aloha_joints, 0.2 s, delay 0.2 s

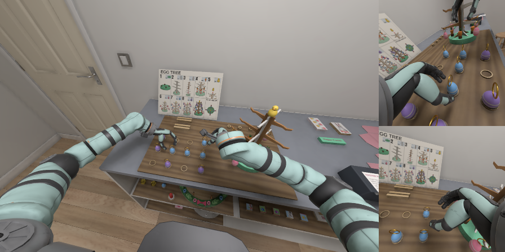R joints 53 31 -53 120 54 -116 150, 473 -16 157, 25 46 -85, 89 -45 2, 40, tips 12 13 104, 20 66 105, 5 66 105. L joints 41 50 -39 82 121 -72 1, 484 186 53, -36 -35 -86, -70 72 0, 40, tips 12 -13 104, 19 -66 105, 5 -66 105. Torso joints 301. Base. Head 10 41. Camera 113 15 583, 70 13 -70, 17 -99 -1
[0.707, 0.877, -0.679, 1.434, 2.115, -1.255, 0.017, 0.50, 0.012, -0.013, 0.104, 0.019, -0.066, 0.105, 0.005, -0.066, 0.105, 0.917, 0.534, -0.917, 2.091, 0.947, -2.018, 2.609, 0.50, 0.012, 0.013, 0.104, 0.020, 0.066, 0.105, 0.005, 0.066, 0.105, 0.301, 0.000, 0.000, 0.000, 0.167, 0.709]

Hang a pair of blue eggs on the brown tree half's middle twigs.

[0.707, 0.875, -0.679, 1.431, 2.116, -1.255, 0.015, 0.50, 0.012, -0.013, 0.104, 0.020, -0.066, 0.105, 0.005, -0.066, 0.105, 0.808, 0.456, -1.071, 1.955, 0.706, -1.904, 2.661, 0.49, 0.013, 0.013, 0.104, 0.020, 0.066, 0.105, 0.005, 0.066, 0.105, 0.301, 0.000, 0.000, 0.000, 0.167, 0.708]
